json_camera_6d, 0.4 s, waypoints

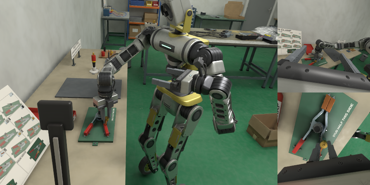R -163 121 1000, -5 87 49, 76 -28 59, 24. L 91 -63 752, -85 -24 48, 53 -40 74, 110. Base. Camera 648, 6 -87 -48
{"right": {"position": [-0.163, 0.121, 1.000], "rotation": [-0.650, -0.401, 0.645, 0.758, -0.281, 0.589], "gripper": 0.024}, "left": {"position": [0.091, -0.063, 0.752], "rotation": [-0.015, -0.884, -0.467, 0.533, -0.402, 0.745], "gripper": 0.110}, "base": [0.000, 0.000, 0.000]}

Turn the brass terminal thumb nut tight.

{"right": {"position": [-0.162, 0.120, 0.999], "rotation": [-0.943, -0.208, 0.262, 0.329, -0.442, 0.834], "gripper": 0.039}, "left": {"position": [0.091, -0.063, 0.751], "rotation": [-0.015, -0.884, -0.467, 0.533, -0.402, 0.745], "gripper": 0.110}, "base": [0.000, 0.000, 0.000]}
